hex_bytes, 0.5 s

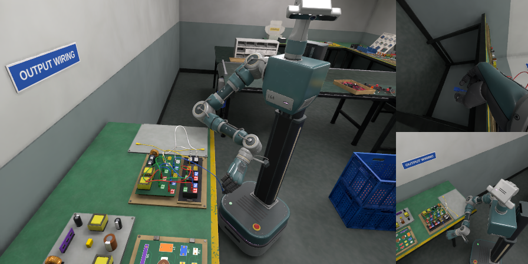R 149 684 628, -54 84 2, -15 -7 -99, 10, tips 15 29 124, 15 65 126, 6 43 74, -10 40 66, -21 39 60. Base. Camera 1425, 3 54 84, 100 -5 0

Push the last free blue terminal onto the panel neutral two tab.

7EB7F486882580F80DE9F80081F80080A7D9805800800800800800800800800800800800800
